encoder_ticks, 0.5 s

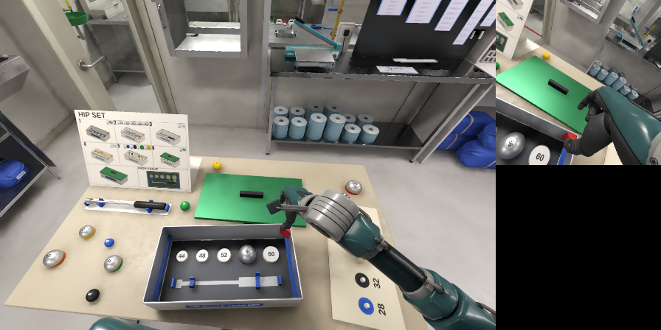R joints 41 34 -61 124 31 -77 57, 438 39 159, -7 20 -98, 94 35 0, 40, tips 15 9 124, 15 85 126, 6 44 74, -10 40 66, -21 39 59. Torso joints 774. Base. Camera 127 25 694, 63 24 -74, 36 -93 0
2510,2433,1353,3463,2401,1173,2693,40,15,9,124,15,85,126,6,44,74,-10,40,66,-21,39,59,774,0,0,2048

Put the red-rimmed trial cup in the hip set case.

2505,2464,1435,3375,2374,1176,2813,40,15,9,124,15,85,126,6,44,74,-10,40,66,-21,39,59,773,0,0,2048
